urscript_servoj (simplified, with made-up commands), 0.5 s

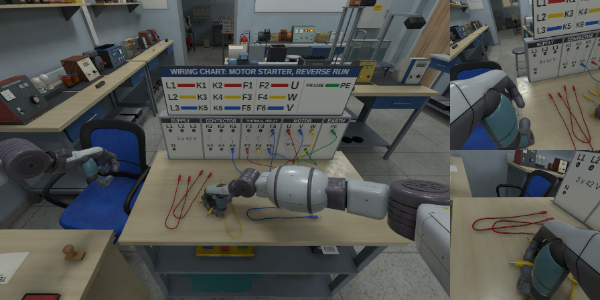R joints 79 32 -95 90 -107 31 -160, 653 60 799, -22 22 -95, 71 70 1, 1, tips 25 41 133, 27 71 136, 8 54 93. L joints 65 82 -62 111 75 -37 45, 645 398 1024, 4 -42 -91, -100 -8 -1, 12, tips 24 -35 133, 26 -81 135, 9 -54 93. Torso joints 531. Base. Head 0 38. Camera 160 0 1521, 79 0 -62, 0 -100 0
right: servoj([1.3799, 0.5654, -1.6636, 1.5723, -1.8685, 0.5396, -2.7957])
right: rq_move(253)
right: set_thumb([0.025, 0.041, 0.133])
right: set_index([0.027, 0.071, 0.136])
right: set_middle([0.008, 0.054, 0.093])
left: servoj([1.1362, 1.4259, -1.0895, 1.9426, 1.3112, -0.6459, 0.7869])
left: rq_move(228)
left: set_thumb([0.024, -0.035, 0.133])
left: set_index([0.026, -0.081, 0.135])
left: set_middle([0.009, -0.054, 0.093])
set_torso([0.531])
set_base([0.000, 0.000, 0.0000])
set_head([-0.0008, 0.6632])

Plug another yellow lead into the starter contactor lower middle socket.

right: servoj([1.3778, 0.5642, -1.6639, 1.5699, -1.8688, 0.5363, -2.7977])
right: rq_move(254)
right: set_thumb([0.026, 0.058, 0.125])
right: set_index([0.030, 0.056, 0.126])
right: set_middle([0.009, 0.054, 0.085])
left: set_thumb([0.024, -0.034, 0.133])
left: set_index([0.026, -0.081, 0.136])
left: set_middle([0.009, -0.054, 0.092])
set_base([0.000, 0.000, 0.0001])
